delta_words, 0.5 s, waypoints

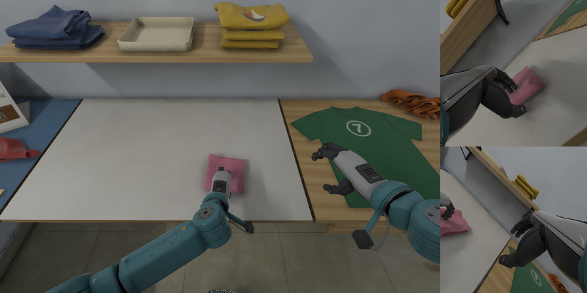R 250 415 271, -13 87 48, -23 -50 83, 59, tips 15 10 124, 21 84 125, 4 84 125. L 11 577 318, 2 93 37, -8 37 -92, 43, tips 15 -18 124, 21 -75 125, 4 -76 125. Base. Head 0 50. Camera 607, 0 76 65, 100 0 0

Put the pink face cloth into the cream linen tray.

R down 1 tipaway 0 open 1t500500500i500500500m500500500 L down 4 away 2 tipnear 2 close 7t500494500i500504500m500505500 B500500500 E500499
